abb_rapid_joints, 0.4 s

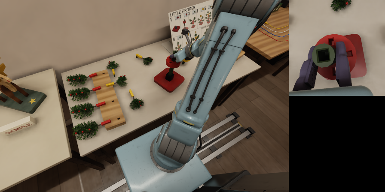R joints 52 24 1 123 67 54 30, 458 -278 217, 74 23 -63, 30 -95 0, 27. Torso joints 423. Base. Camera 3 152 698, 49 -25 -83, -46 -89 0
MoveAbsJ [52.5,24.4,1.0,122.6,66.7,54.3,29.6], vmax, fine, tool0;
g_MoveTo 26.6;
Set_torso [423.2];
Set_base [0.0,0.0,0.0];

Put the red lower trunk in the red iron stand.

MoveAbsJ [52.8,27.8,1.5,123.6,71.1,53.4,23.7], vmax, fine, tool0;
g_MoveTo 0.0;
